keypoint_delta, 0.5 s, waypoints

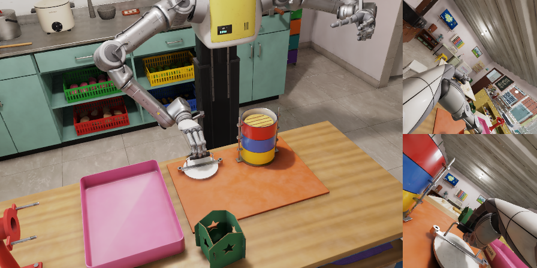R -44 811 1012, 21 72 -65, 23 -69 -69, 15, tips 16 37 133, 23 67 135, 6 68 134, -11 66 131. L 489 439 1226, -90 4 -44, -44 6 90, 104, tips 9 10 133, 25 -112 135, 7 -113 135, -11 -113 131. Base. Camera 888, -3 58 81, 100 5 0

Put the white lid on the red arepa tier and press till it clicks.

R499465500504489490498509509t504536482i499477491m499487495r500495498 L500500500500500500500500500 B500500500
